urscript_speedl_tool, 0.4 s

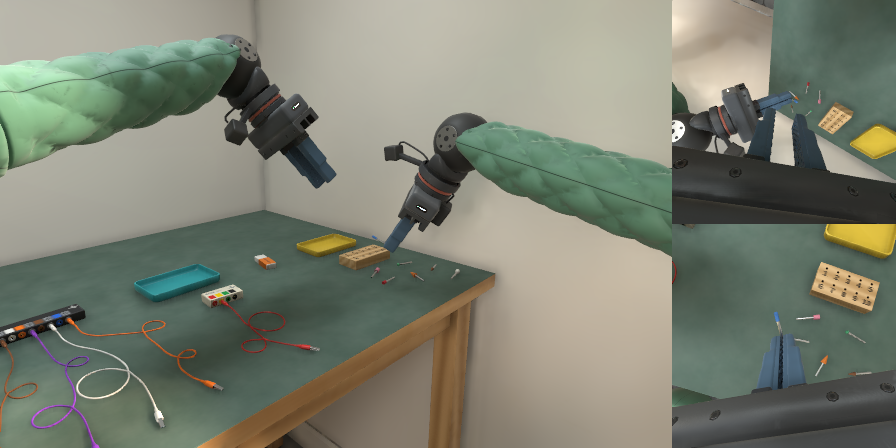R 95 242 736, -45 84 28, 30 -16 94, 2. L -24 118 695, 62 78 4, -59 43 69, 21. Camera 327, 0 27 96, 100 1 0

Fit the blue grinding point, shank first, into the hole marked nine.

speedl(in_tool([0.002, 0.064, -0.033, -0.40, 0.66, 0.62]), a=5) # right
rq_move(255) # right
speedl(in_tool([-0.135, 0.025, 0.141, 0.00, 0.00, 0.00]), a=5) # left
rq_move(207) # left
